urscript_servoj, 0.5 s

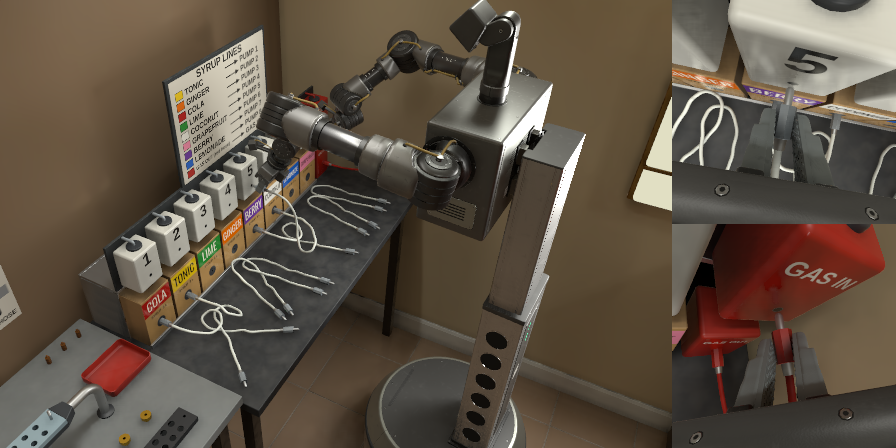R joints 91 17 -128 79 -69 -46 -40, 700 -334 231, 65 -52 -55, 6 -69 72, 17. L joints 100 7 -126 84 -52 -15 -8, 664 115 234, 48 4 -88, 8 -100 0, 17. Torso joints 858. Camera -325 1288 1295, 41 -67 -62, -84 -53 1
servoj([1.5953, 0.2947, -2.2335, 1.3773, -1.2087, -0.8092, -0.7065]) # right
rq_move(217) # right
servoj([1.7452, 0.1270, -2.2044, 1.4679, -0.9079, -0.2685, -0.1396]) # left
rq_move(216) # left
set_torso([0.858])

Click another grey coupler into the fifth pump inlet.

servoj([1.5773, 0.2808, -2.2112, 1.2679, -1.1362, -0.7835, -0.8294]) # right
rq_move(255) # right
servoj([1.7314, 0.1080, -2.2097, 1.3561, -0.8847, -0.2075, -0.2122]) # left
rq_move(255) # left
set_torso([0.857])
